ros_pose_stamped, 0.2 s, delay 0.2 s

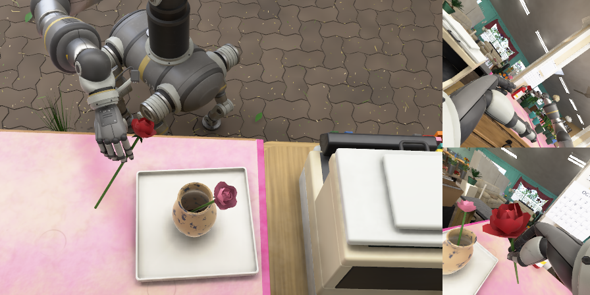R 627 -637 579, 38 -4 -93, 79 -51 34, 0, tips 14 32 105, 18 43 106, 4 45 105, -11 38 102, -24 40 92. L 477 32 594, -42 -89 17, -91 42 -3, 81, tips 13 10 103, 18 -89 104, 3 -89 105, -11 -90 102, -24 -88 86. Camera 1133 -938 1554, -33 41 -85, 70 71 6
right_pose: {position: {x: 0.6271, y: -0.6370, z: 0.5791}, orientation: {x: 0.854, y: 0.484, z: 0.155, w: 0.114}}
right_gripper: {position: 0.0000}
right_thumb: {thumb_x: 0.0136, thumb_y: 0.0319, thumb_z: 0.1046}
right_index: {index_x: 0.0184, index_y: 0.0431, index_z: 0.1058}
right_middle: {middle_x: 0.0037, middle_y: 0.0448, middle_z: 0.1054}
right_ring: {ring_x: -0.0110, ring_y: 0.0385, ring_z: 0.1020}
right_little: {little_x: -0.0235, little_y: 0.0399, little_z: 0.0919}
left_pose: {position: {x: 0.4771, y: 0.0325, z: 0.5942}, orientation: {x: 0.336, y: -0.548, z: 0.421, w: 0.640}}
left_gripper: {position: 0.0806}
left_thumb: {thumb_x: 0.0126, thumb_y: 0.0103, thumb_z: 0.1033}
left_index: {index_x: 0.0178, index_y: -0.0890, index_z: 0.1043}
left_middle: {middle_x: 0.0033, middle_y: -0.0895, middle_z: 0.1053}
left_ring: {ring_x: -0.0106, ring_y: -0.0901, ring_z: 0.1021}
left_little: {little_x: -0.0236, little_y: -0.0879, little_z: 0.0857}

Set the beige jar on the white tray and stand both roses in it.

right_pose: {position: {x: 0.6608, y: -0.6163, z: 0.6012}, orientation: {x: 0.906, y: 0.357, z: 0.214, w: 0.070}}
right_thumb: {thumb_x: 0.0150, thumb_y: 0.0449, thumb_z: 0.1000}
right_index: {index_x: 0.0173, index_y: 0.0373, index_z: 0.1043}
right_middle: {middle_x: 0.0039, middle_y: 0.0400, middle_z: 0.1030}
right_ring: {ring_x: -0.0109, ring_y: 0.0391, ring_z: 0.1019}
right_little: {little_x: -0.0233, little_y: 0.0406, little_z: 0.0918}
left_pose: {position: {x: 0.4768, y: 0.0327, z: 0.5945}, orientation: {x: 0.336, y: -0.548, z: 0.421, w: 0.640}}
